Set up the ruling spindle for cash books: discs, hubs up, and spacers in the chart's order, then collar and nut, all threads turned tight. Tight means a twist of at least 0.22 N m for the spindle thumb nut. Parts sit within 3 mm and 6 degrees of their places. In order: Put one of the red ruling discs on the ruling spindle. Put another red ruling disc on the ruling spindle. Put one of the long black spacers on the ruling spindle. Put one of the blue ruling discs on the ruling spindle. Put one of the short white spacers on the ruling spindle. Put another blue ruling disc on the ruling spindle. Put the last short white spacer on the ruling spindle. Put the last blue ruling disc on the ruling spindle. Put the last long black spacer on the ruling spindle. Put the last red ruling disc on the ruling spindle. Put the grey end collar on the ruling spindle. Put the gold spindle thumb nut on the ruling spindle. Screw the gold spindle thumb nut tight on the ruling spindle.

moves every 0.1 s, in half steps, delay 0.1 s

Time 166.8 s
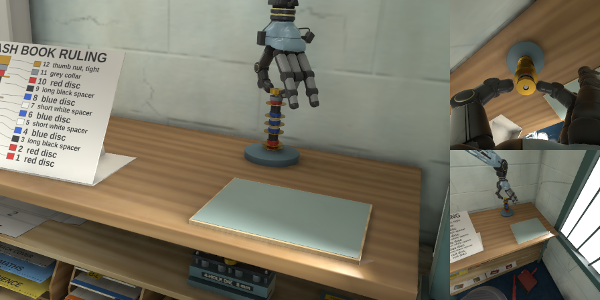C518 R537549526500600500564500423041t500467657i530612667m500531660r470612666e440427491

R500500498500400500500i500511491
R500498498500400500500i500507494r500507494
R500498498500400500500i500504496
R498500500500400500500
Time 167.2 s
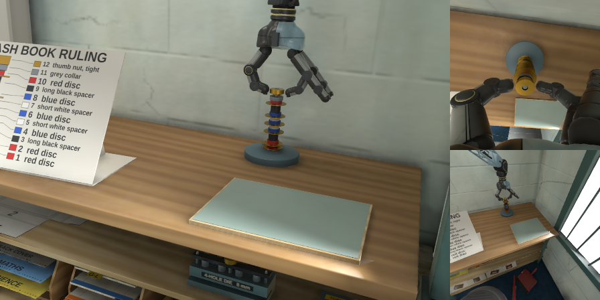C518 R537549526500600500599500484041t500467658i530623658m500531660r470622660e443426485

R500502500500410500500
R500500500500428500500t500501500
R500500500500454500500t500504500m500496500
R498500500500480500500t500505500m500495500
